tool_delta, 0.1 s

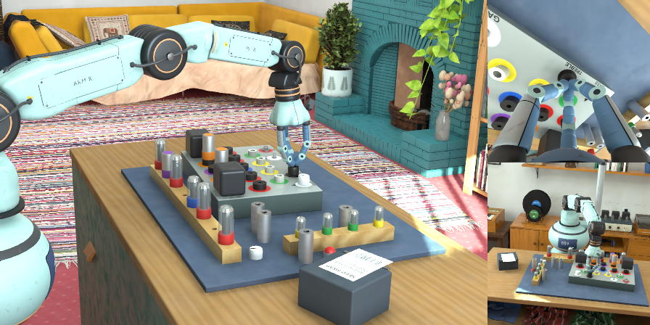R 127 545 1718, 12 99 -2, 36 -6 -93, 0, tips 0 -8 147, 6 3 148, -6 3 147. Base. Camera 646, 0 31 95, 100 -1 0

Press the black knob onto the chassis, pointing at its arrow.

R499500507t500505498i494496496m506497497 B500500500
